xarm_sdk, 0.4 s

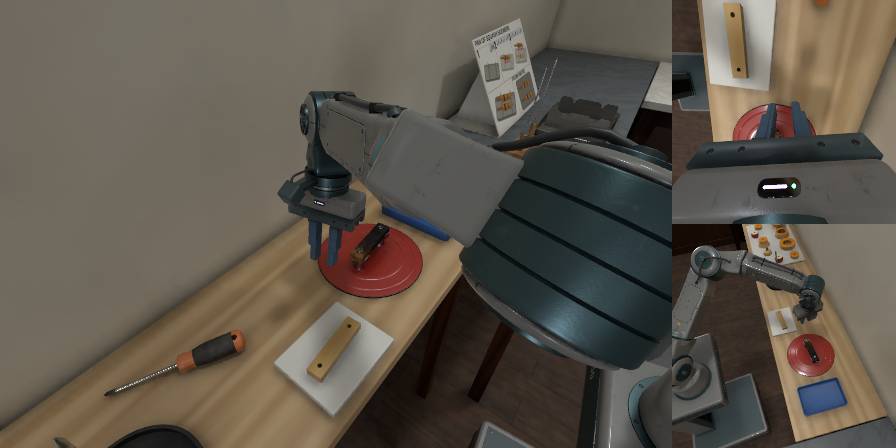R 600 54 97, -1 17 -99, 99 10 0, 21. Base. Camera 340 392 507, 44 -64 -63, -83 -55 -2
arm.set_servo_cartesian([599.8, 54.0, 96.9, 179.8, -9.8, 95.9])
arm.set_gripper_position(164)
base.move(0.0, 0.0, 0.0)

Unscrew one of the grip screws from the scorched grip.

arm.set_servo_cartesian([591.9, 19.8, 96.3, 180.5, -5.3, 41.7])
